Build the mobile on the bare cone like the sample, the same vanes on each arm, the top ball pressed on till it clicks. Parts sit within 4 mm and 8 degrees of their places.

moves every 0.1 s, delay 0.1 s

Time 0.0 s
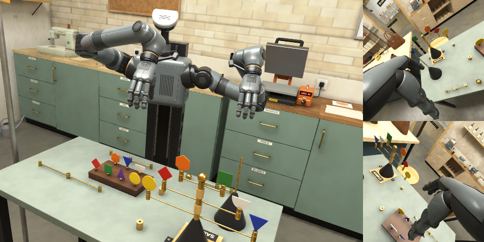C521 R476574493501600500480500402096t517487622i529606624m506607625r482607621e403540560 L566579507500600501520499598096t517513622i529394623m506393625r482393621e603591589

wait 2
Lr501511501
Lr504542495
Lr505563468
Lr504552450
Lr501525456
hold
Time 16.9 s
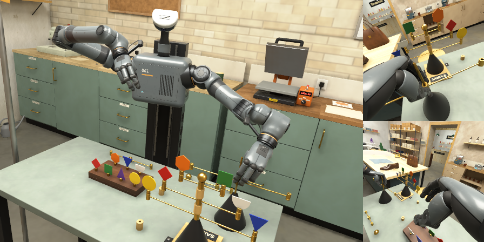C521 R463567517549585481496480402046t517516623i526578624m506578624r487540567e365538597 L558623449466594507532504595009t517469624i524443625m506445624r487458560e582597556

L500516501
L500508501
Lt500495499
L500500500
L500500500
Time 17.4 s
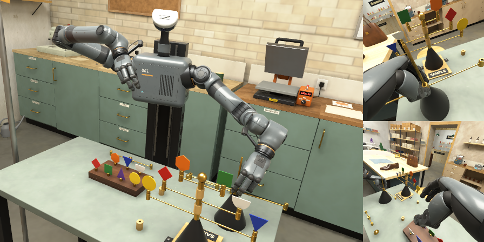C521 R463567517549585481496480402046t517516623i526578624m506578624r487540567e365538597 L558629449466594507532504595009t517469624i524443625m506445624r487458561e582599556

Lt500496499i500503499m500501500
Lt500499500i500501500m500501500
Lt500501500i500499500m500499500
Lt500501500i500499500m500498500
Lt500502500i500498500m500497500
Lt500503500i500497500m500497500
Lt500505500i501493500m500493500r500500501
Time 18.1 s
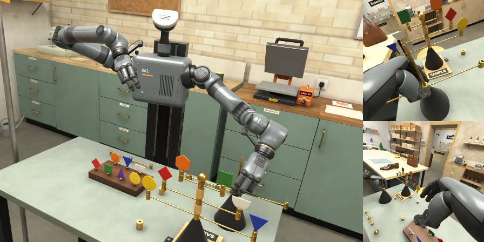C521 R463567517549585481496480402046t517516623i526578624m506578624r487540567e365538597 L558629449467594507532504595013t517471624i525441625m506443624r487458561e582599556

Lt500509499i501488499m500487500r500501503
Lt500508499i501488499m500487500r500501504
Lt500504499m500491500r500501504
Lt500501500i500497500
hold
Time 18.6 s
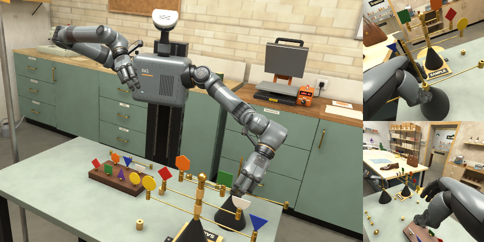C521 R463567517549585481496480402046t517516623i526578624m506578624r487540567e365538597 L558629449466594507532504595035t517480623i526428624m506429624r487459565e582599556

Lr500500501
hold
hold
L504489499t500503500i500497500m500497500
L510478497
L521474496m500497500
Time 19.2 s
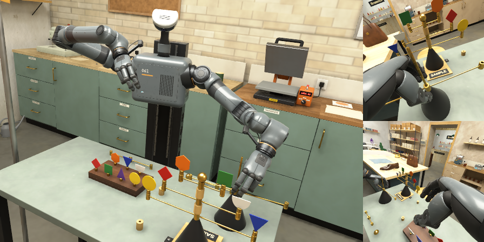C521 R463567517549585481496480402046t517516623i526578624m506578624r487540567e365538597 L559626449467594507532504595038t517481623i526426625m506426624r487460567e582598556

L530476499500499499500
L532472511500499497500
L526468524499498495500e525486521
L513464532499498494500
L498463534499498494500
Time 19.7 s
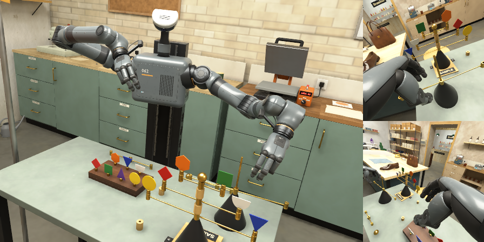C521 R463567516549585481496480402046t517516623i526578624m506578624r487540567e365538597 L573611454472596505530504595042t517482623i526424625m506424624r487460567e588590558

L480468531500498494500
L465476526500498495500
L454486520500499496500
L450495515500499497500
L449502512500499498500
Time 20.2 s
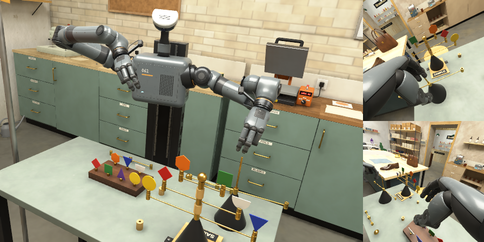C521 R463567517549585481496480402046t517516623i526578624m506578624r487540567e365538597 L556598469482598503526502596042t517482623i526424625m506424624r487460567e596587570

L449508510500500498500
L449514508500500498500
L451518506500499498500
L453523505500499498500
L456528505499499497500
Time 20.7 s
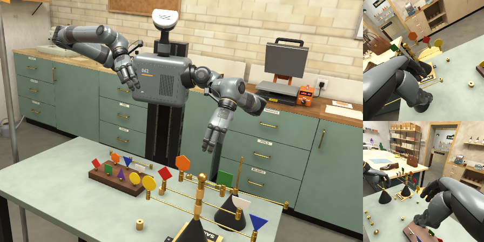C521 R463567517549585481496480402046t517516623i526578624m506578624r487540567e365538597 L531605473486599503525501597042t517482623i526424625m506424624r487460567e593590566

L459533505499499497500
L463535505499499497500
L467540505500499496500
L471543505500499496500
L476547505499498496500
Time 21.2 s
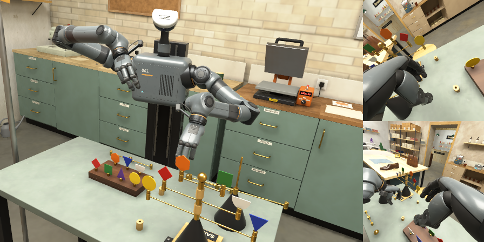C521 R463567517548585481496480402046t517516623i526578624m506578624r487540567e365538597 L511624476493600502523500597042t517482623i526424625m506424624r487460567e585598560

L481547505499498496500
L486542504499499496500
L491531503499499497500
L496517502
L499506501
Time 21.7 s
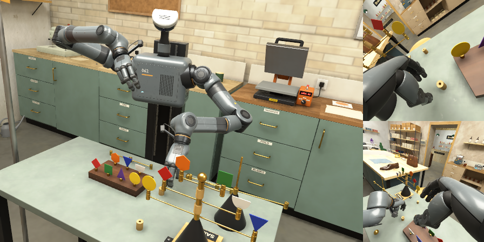C521 R463567517549585481496480402046t517516623i526578624m506578624r487540567e365538597 L503645478500600500520500598042t517482623i526424625m506424624r487460567e578608560

hold
hold
hold
hold
L493504502
L487510503
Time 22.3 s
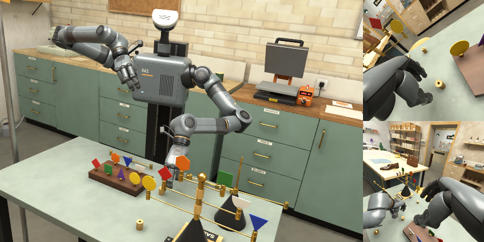C521 R463567517549585481496480402046t517516623i526578624m506578624r487540567e365538597 L503645478500600500520500598042t517482623i526424625m506424624r487460567e578609560

L485515504
L487517503
L491516502e495505500
L495514501e497503500
L498509501
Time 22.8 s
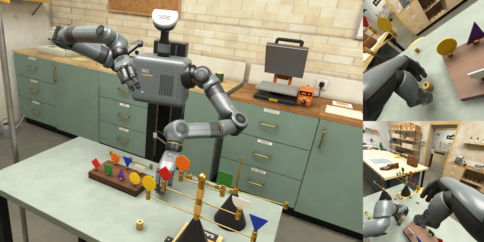C521 R463567517549585481496480402046t517516623i526578624m506578624r487540567e365538597 L496654480500600500520500598042t517482623i526424625m506424624r487460567e574613559

hold
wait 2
Lt500494500i500505500m500505500
hold
Li500505500m500505500
Lt500496500i500505500m500505500
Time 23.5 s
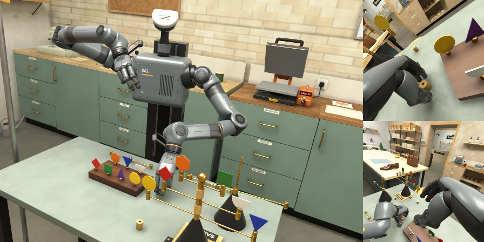C521 R463567517549585481496480402046t517516623i526578624m506578624r487540567e365538597 L496655480500600500520500598035t517478623i526428625m506427624r487460567e574613560

Lt500496500i500505500m500505500
Li500505500m500505500
Lt500496500i500505500m500505500
Lt500496500i500505500m500505500
Lt500496500i500505500m500505500
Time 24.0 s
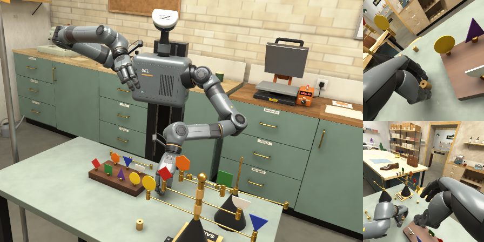C521 R463567517549585481496480402046t517516623i526578624m506578624r487540567e365538597 L496655480500600500520500598022t517473624i525435625m506435624r487460567e574613560

Lt500496500i500505500m500505500
Lt500499500i500501500m500501500
Lt501495499i500501499m500501499r500500499
Lt501491497i500503498m500502498r500500497
Lt501489497i500505499m500504498
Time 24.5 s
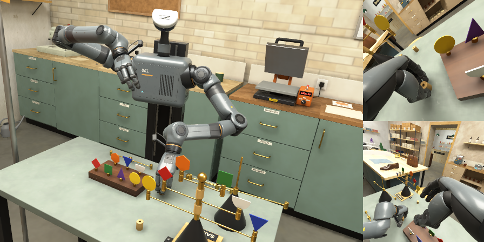C521 R463567517549585481496480402046t517516623i526578624m506578624r487540567e365538597 L496655480500600500520500598016t517471624i525438625m506438625r487460566e574613560

L500493500i500505499m500505498r500500497
L500481500i500506499r500500497
L502467499r500500497
L505457498r500500497
L511451495
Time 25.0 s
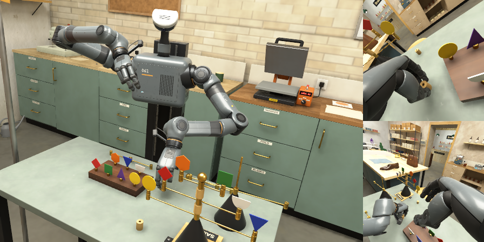C521 R463567517549585481496480402046t517516623i526578624m506578624r487540567e365538597 L497645480499600500520500598014t517469623i525439625m506439624r487460561e575609557

L517450492r500499497
L523453490e512476494
L528455487
L532458485r500499498
L535462484
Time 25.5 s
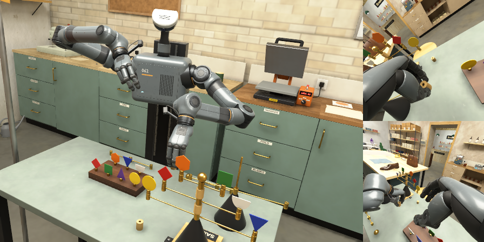C521 R463567517549585481496480402046t517516623i526578624m506578624r487540567e365538597 L508619474499600500521500598014t517469623i525439625m506439624r487459558e581598554

L537465483
L538466482
L540469481
L542471480
L543473480
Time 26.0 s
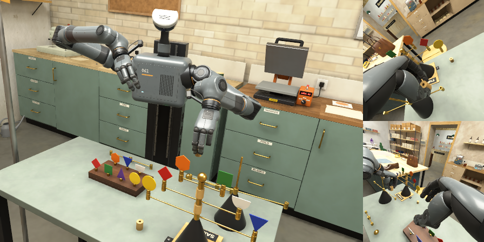C521 R463567517549585481496480402046t517516623i526578624m506578624r487540567e365538597 L527603465499600500521500598014t517469623i525439625m506439624r486458556e584590555

L544475480
L545478479
L546482479
L541489481
L531498485499499499500
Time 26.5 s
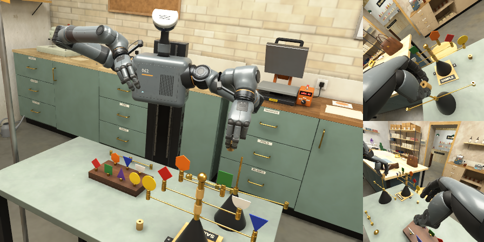C521 R463567517549585481496480402046t517516623i526578624m506578624r487540567e365538597 L553590453499600500521500598014t517469623i525439625m506439624r486458556e585581552

L518503491
hold
L501500500
hold
hold
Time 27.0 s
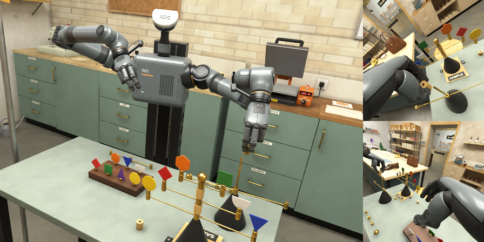C521 R463567517549585481496480402046t517516623i526578624m506578624r487540567e365538597 L560590449500600500520500598014t517469623i525439625m506439624r486458556e585580552

L495505501500500502500t499491498i500506498m500504499r500499500
L491509501500500505500
L493510500
L498508500
L500508500
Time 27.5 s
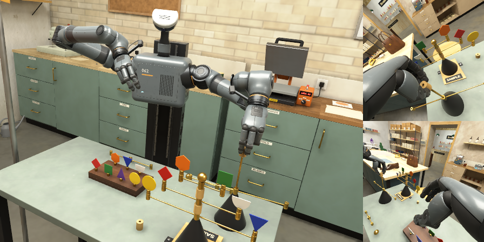C521 R463567517549585481496480402046t517516623i526578624m506578624r487540567e365538597 L557594450495600500520501598015t515470623i525439625m506438625r486457556e585583553

L500507500
Lt502491497i500505498
hold
L500500501
hold
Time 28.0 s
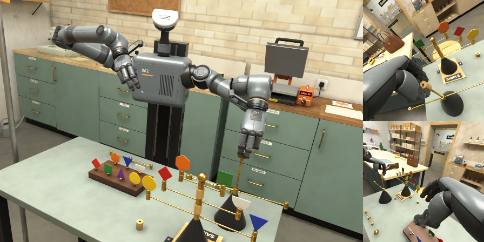C521 R463567517549585481496480402046t517516623i526578624m506578624r487540567e365538597 L557596450495600500520501598014t516470623i525439624m506438625r486457556e585584553

hold
L499505500t501493499i500504499m500503499
L499511500500501501500t501495499i500503499
L501517500501501505500m500502499r500501501
L502519500502500510500t501495499i500502499
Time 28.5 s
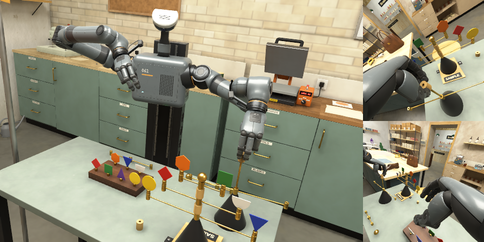C521 R463567517549585481496480402046t517516623i526578624m506578624r487540567e365538597 L557599450494600500521502598015t516470623i525439624m506438625r486457556e586586554

L503519499503499514500t501496499r500501502
L504518499503500517500
L503520499503500516500i500502500r500500502e500509504
L503523500503500515500t500496499m500501500
L502527500502500510500r500501502
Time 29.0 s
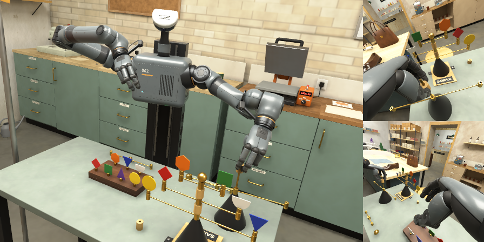C521 R463567517549585481496480402046t517516623i526578624m506578624r487540567e365538597 L558610449468595505520501598016t517470623i525438624m506439624r487458559e585592556

L501530500
L500526500
L500518500t500497499
L500510500
hold
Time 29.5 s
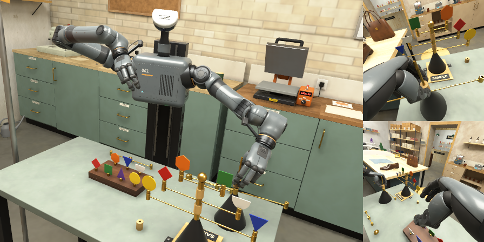C521 R463567517549585481496480402046t517516623i526578624m506578624r487540567e365538597 L558622449462592506520501598016t517470623i525438625m506438625r487459560e584596558

hold
Lt500497500
Lt500499500i500501500m500501500
Lt500501500i500499500m500499500
hold
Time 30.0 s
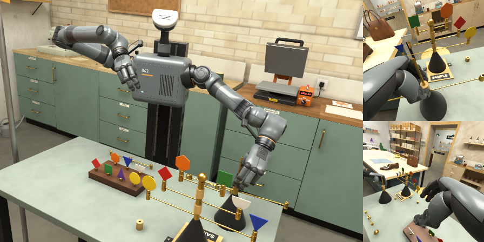C521 R463567517549585481496480402046t517516623i526578624m506578624r487540567e365538597 L558623450462592506520501598017t517471623i525438625m506438625r487459560e584597558

Lt500502500i500498500m500498500
Lt500502500i500497500m500497500
Lt500505500i501495500m500494500
Lt500510500i501489500m500489500r500501503
Li501489500m500490500r500501505
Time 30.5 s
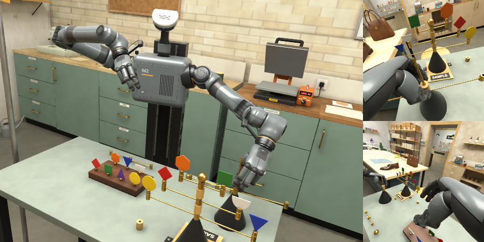C521 R463567517549585481496480402046t517516623i526578624m506578624r487540567e365538597 L558623450462592506520501598029t517477623i525432625m506431625r487459561e584597558

Lm500493500
Lr500500503
hold
Lr500500501
Lr500500501
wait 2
L505489499
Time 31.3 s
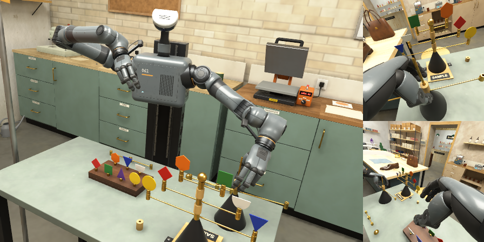C521 R463567517549585481496480402046t517516623i526578624m506578624r487540567e365538597 L558623450462592506520501598043t516483623i526424625m506424625r487460567e584597558

L511478498t501496500i500502500m500502500r500500499
L524476498t500498500r500499500
L534482501500501499500t500498500r500500499
L536487514499502497500t500497500i500502500m500502500r500500498
L529493530499503496500t500499500i500501500m500501500r500500501
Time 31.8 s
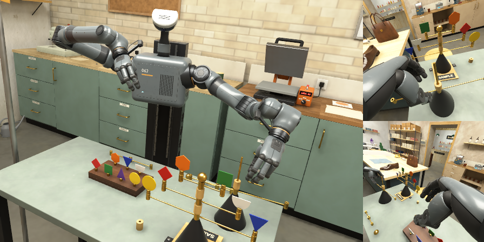C521 R463567517549585481496480402046t517516623i526578624m506578624r487540567e365538597 L569613449463593506521502598038t517481623i526426625m506426625r487460566e585591556

L505498539499503495500t500497500i500502500m500502500r500500499
L479501541499503495500t500501500i500501500m500501500r500500502
L462504538499503496500m500499500r500500501
L456506533499503497500t500501500m500499500
L454507529500503497500
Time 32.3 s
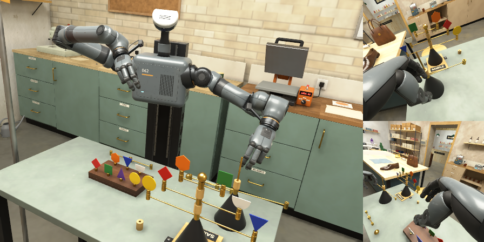C521 R463567517549585481496480402046t517516623i526578624m506578624r487540567e365538597 L562614471472596505526503596036t517480623i526427625m506427625r487460567e597594576

L453507528500502498500e505503515
L453507526500502498500e504502512
L453508526500502498500
L452508525499502498500
L453509524499502498500
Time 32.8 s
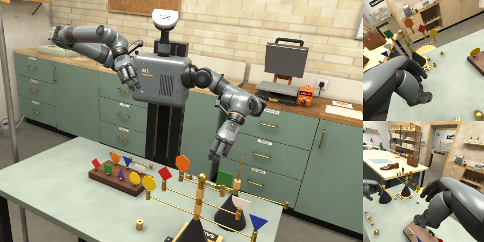C521 R463567517549585481496480402046t517516623i526578624m506578624r487540567e365538597 L537618485477597505530502595036t517480623i526427625m506427625r487460567e599596582

L453509524500502498500
L453509524500502498500
L453510524499502498500
L453511523499502498500
L453511523499502498500
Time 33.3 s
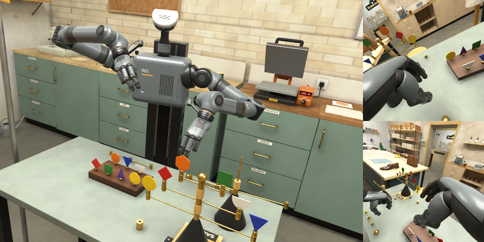C521 R463567517549585481496480402046t517516623i526578624m506578624r487540567e365538597 L511623498482598504533502594036t517480623i526427625m506427625r487460567e595600577

L454511523500502498500
L454512524500502498500
L455513525499502497500
L455515526499502497500
L456516526499503497500
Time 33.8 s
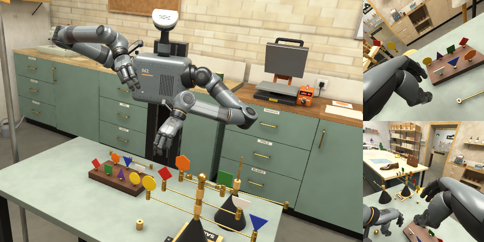C521 R463567517548585481496480402046t517516623i526578624m506578624r487540567e365538597 L489629510487599503536502593036t517480623i526427625m506427625r487460567e586607568

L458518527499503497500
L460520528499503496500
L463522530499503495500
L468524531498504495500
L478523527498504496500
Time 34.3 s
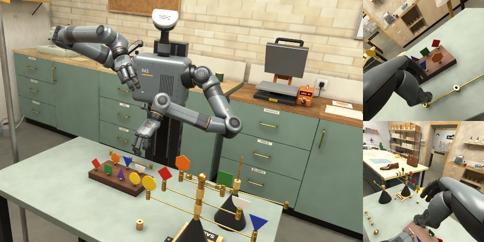C521 R463567517549585481496480402046t517516623i526578624m506578624r487540567e365538597 L466641528496600501542501591036t517480623i526427625m506427625r487460567e566619559

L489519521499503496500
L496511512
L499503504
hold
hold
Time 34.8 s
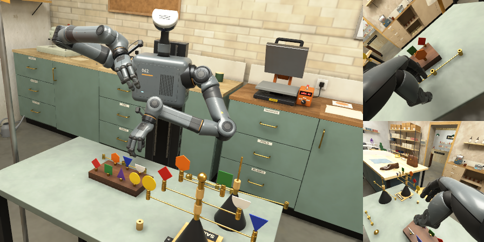C521 R463567517549585481496480402046t517516623i526578624m506578624r487540567e365538597 L463646533500600500544500590036t517480623i526427625m506427625r487460567e563621560

L501498493502497506500e507498502
L503495485504494511500e513498508
L505496481505493514500e516500513
L507498481505492514500
L505504486505492514500
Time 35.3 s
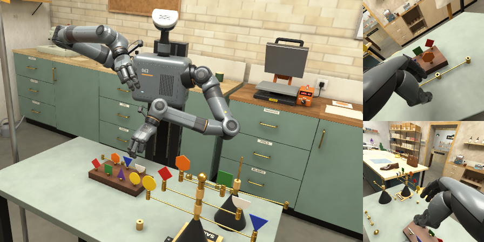C521 R463567517549585481496480402046t517516623i526578624m506578624r487540567e365538597 L465645526481598506535501594036t517480623i526427625m506427625r487460567e569621564

L501509491505492514500
L496511496504492514500
L493509500504493513500
L495505501502496508500
hold
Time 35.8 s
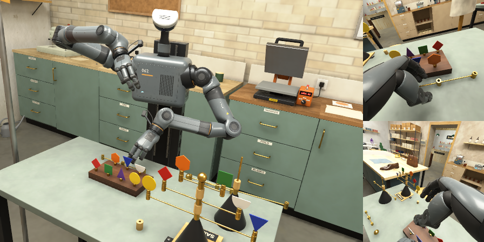C521 R463567517549585481496480402046t517516623i526578624m506578624r487540567e365538597 L462649524459591509522500597036t517480623i526427625m506427625r487460567e572626574

L500500500500500500500
hold
hold
L491503500
L482506499
L479509499
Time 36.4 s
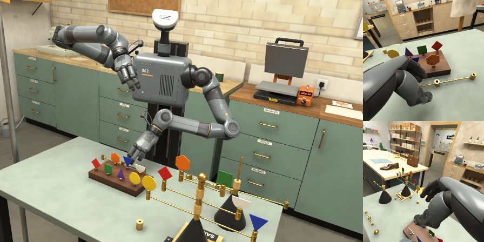C521 R463567517549585481496480402046t517516623i526578624m506578624r487540567e365538597 L460650524459590510523500597036t517480623i526427625m506427625r487460567e570627574

L480511500500499500500
L484512501
L489515502
L493515502e497501499
Lm500496502e500500499
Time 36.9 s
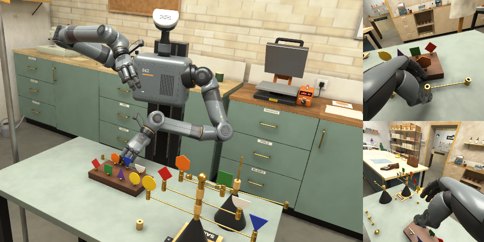C521 R464566518548585481496480402046t517516623i526578624m506578624r487540567e365538597 L452653524458590506521503598035t517480623i526427625m506430623r487460567e562630572

hold
L497514501
Lt500497500i500503500m500498502
Lt500495500i500505500m500501502
Li500505500
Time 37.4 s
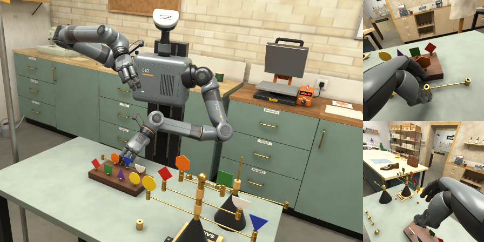C521 R464567517548585481496480402046t517516623i526578624m506578624r487540567e365538597 L452653524458591505520504598031t517477623i526430625m506431623r487460567e562630572

L498514501t500496500i499505500m500501502
Lt500496500i499505500m500502501
Lt500496500i499505500
Lt500496500i499506500m500502501
Lt500496500i499506500
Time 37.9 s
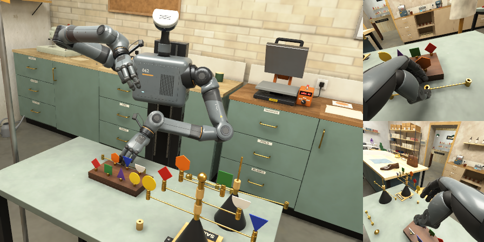C521 R464567517548585481496480402046t517516623i526578624m506578624r487540567e365538597 L452653523458591505521504598020t517471623i525438625m506433623r487460567e562630571

Lt500496500i499506500
Lt500496500i499506499m500502501
Lt500496500i499506499
Lt500496500i499505500m500498501
Lt500496500
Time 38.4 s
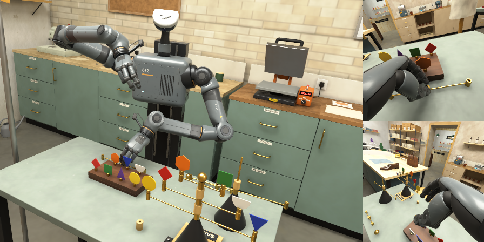C521 R464567517548585481496480402046t517516623i526578624m506578624r487540567e365538597 L452653523458591505521505598010t517466623i524446624m506433623r487460567e562630571

Lt500496500
Lt500496500m500497501
Lt500496500
Lt500496500m500497502
Lt500498499i500502499m500498501
Lt500494498i500504499m500501501r500500498
Lt501491496i500506497m500503500r500500497
